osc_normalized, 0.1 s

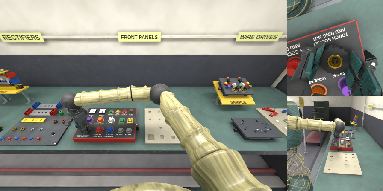R 647 271 882, -1 0 -100, 72 69 0, 53. Base. Head -12 38. Camera 122 -18 1499, 77 -16 -61, -21 -98 0

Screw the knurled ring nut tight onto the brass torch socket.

[-0.008, -0.004, 0.000, 0.000, 0.000, 0.000, 0.23, 0.000, 0.000, 0.000, 0.000, 0.000]
